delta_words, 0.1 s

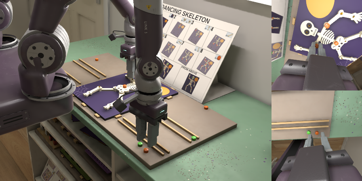R 42 550 783, 0 100 0, 70 0 -71, 30. L 0 547 1203, -1 100 -1, -62 -1 -79, 13. Base. Camera 610, 1 46 89, 100 -2 0

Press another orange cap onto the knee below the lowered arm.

R down 2 cw 1 L right 0 close 13 B500500500
